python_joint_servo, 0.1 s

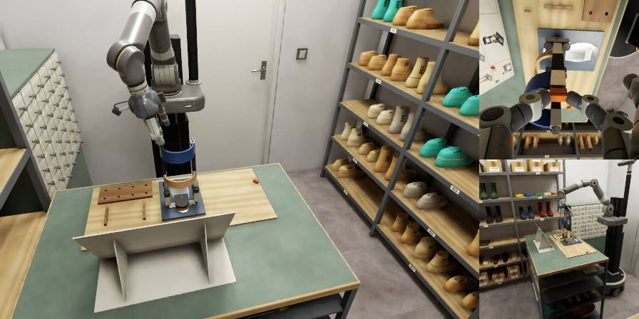R joints 7 29 -8 82 -9 91 134, 639 -66 340, -4 24 -97, -100 1 4, 18, tips 0 -23 175, 30 95 176, 0 19 177, -30 95 176. Torso joints 862. Base. Camera 1594 -71 858, -80 25 -55, 27 96 4
arm.servo_j([0.126, 0.506, -0.140, 1.423, -0.163, 1.585, 2.342])
arm.gripper.move(0.018)
arm.move_thumb(0.000, -0.023, 0.175)
arm.move_index(0.030, 0.095, 0.176)
arm.move_middle(0.000, 0.019, 0.177)
arm.move_ring(-0.030, 0.095, 0.176)
torso.move(0.862)
base.move(0.000, 0.000, 0.000)

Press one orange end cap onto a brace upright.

arm.servo_j([0.136, 0.499, -0.126, 1.399, -0.187, 1.621, 2.340])
arm.gripper.move(0.004)
arm.move_thumb(0.000, -0.011, 0.171)
arm.move_index(0.030, 0.093, 0.177)
arm.move_middle(0.000, -0.001, 0.169)
arm.move_ring(-0.030, 0.093, 0.177)
